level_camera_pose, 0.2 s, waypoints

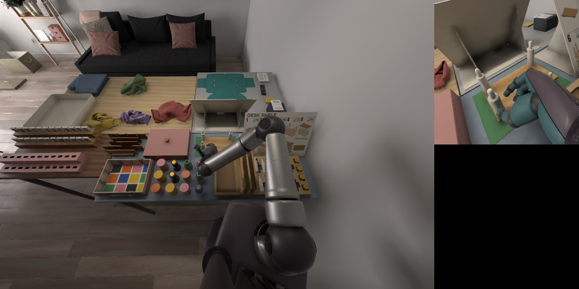R -75 782 473, -48 67 56, 76 0 65, 15, tips 15 26 124, 16 68 125, 6 44 74, -10 40 66, -22 39 59. Camera 869, 0 84 53, 100 0 0
R481696368452567556576500565015t500500500i500500500m500500500r500500500l500500500

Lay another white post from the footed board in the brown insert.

R481696369452567556576500565016t500497500i499502500m500499500
